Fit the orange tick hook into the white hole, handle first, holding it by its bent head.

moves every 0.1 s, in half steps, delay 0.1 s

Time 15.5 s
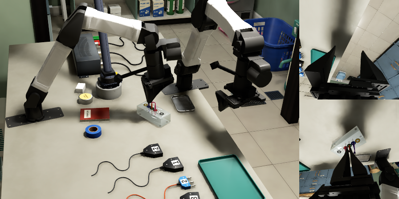C532 R511705576521597511460498592006 L576698554498600500592501539075

R501462499
R503460506499498501500
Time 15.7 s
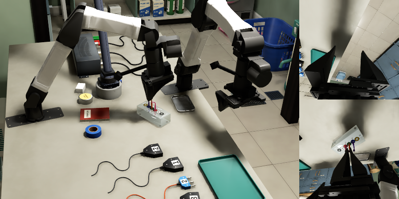C532 R511702576521597511461498592006 L576698554498600500592501539075

R505466509
R518480499
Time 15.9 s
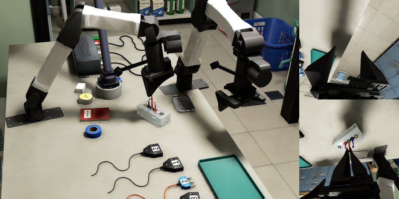C532 R512698576521597511460498592006 L576698554498600500592501539075

R529496493500502503500
R530504486501500504500
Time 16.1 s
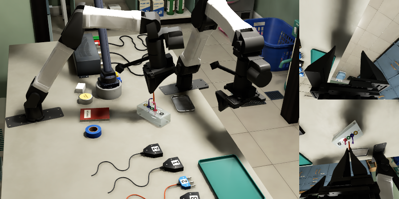C532 R514695576521597511460498592006 L576698554498600500592501539075

R521504475503498503500
R511494471501498499500
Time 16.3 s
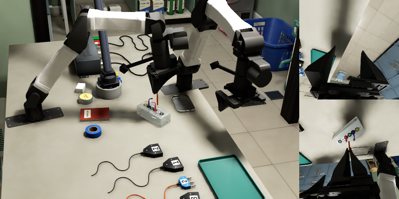C532 R517696575520597511460498592006 L576698554498600500592501539075

R505488473500498494500
R502494485
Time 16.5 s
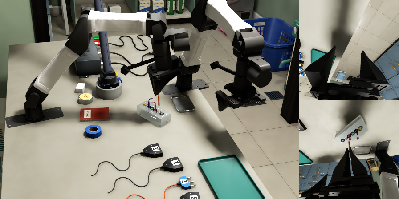C532 R517695572521597512459498591006 L576698554498600500592501540075

R500496492502500496500
R499498496500500497500
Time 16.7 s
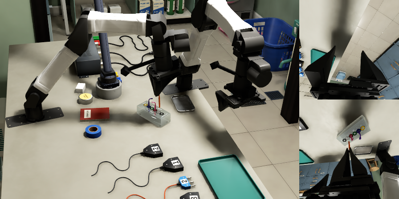C532 R518695571522597511459499591006 L576698554498600500592501539075

R499494496
R500490494
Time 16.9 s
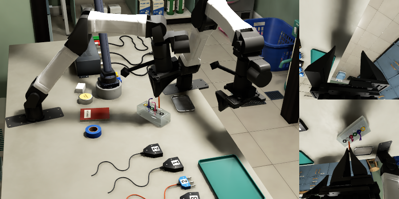C532 R517696571521597511459498591006 L576698554498600500592501539075

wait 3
R502496496500500497500
R500500494501502499500
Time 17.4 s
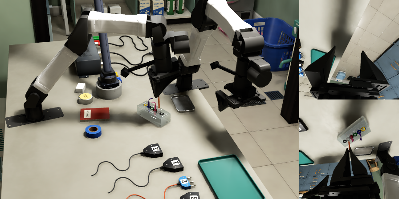C532 R517696570521597511459498591006 L576698554498600500592501539075

R499502493500502500500
R500504492500502500500
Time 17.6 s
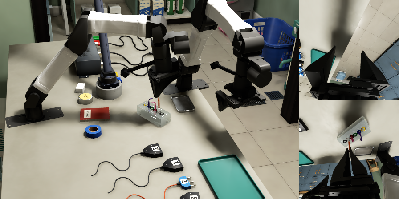C532 R517696570521597511460498591006 L576698554498600500592501540075

R499506493
R499508493
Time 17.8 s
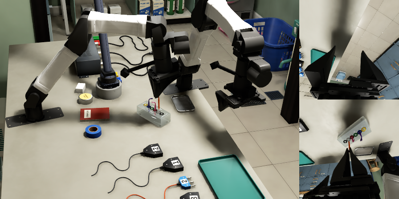C532 R517697570521597511460498592006 L576698554498600500592501540075

R497508494500502500500
hold
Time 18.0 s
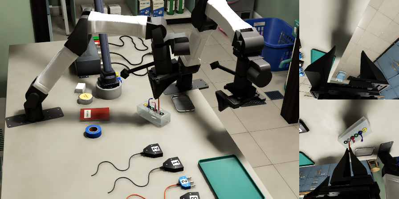C532 R517697569521597511460498592006 L576698554498600500592501540075

hold
R501496499
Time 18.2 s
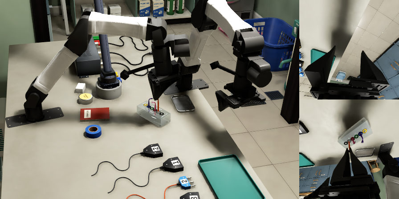C532 R517698569520597511460498592006 L576698554498600500592501540075

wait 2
R501498504501500499500
R501500510501498499500
R501500507
R501502507
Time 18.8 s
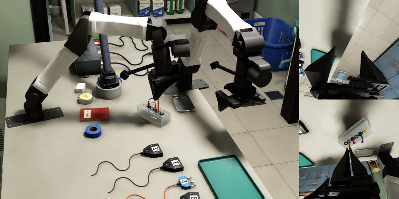C532 R517699570520597511460498591006 L576698554498600500592501539075

R501502507
R501504507
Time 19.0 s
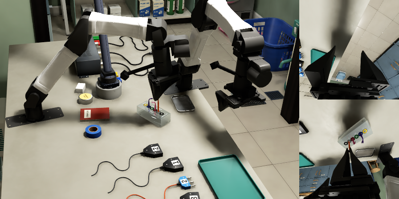C532 R517699570520597511460498592006 L576698554498600500592501540075

R503504506
R501506504
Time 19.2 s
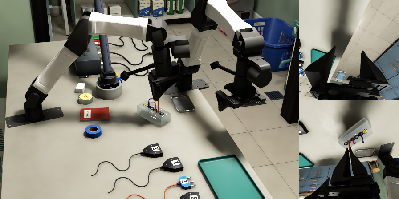C532 R517699570520597511460498592006 L576698554498600500592501539075

R500506506
R500506506500498500500
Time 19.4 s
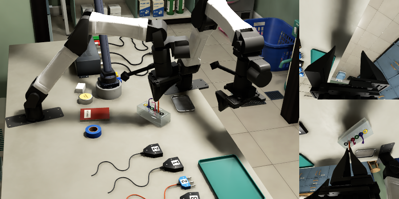C532 R517700570520597511460498592006 L576698554498600500592501539075

R501502504
hold
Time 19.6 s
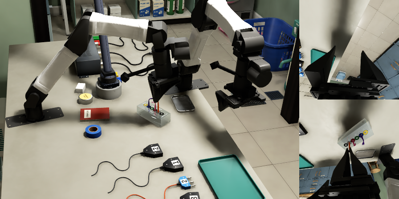C532 R517701570519597511460498591006 L576698554498600500592501540075

hold
R501502507
R501506507
R501512507
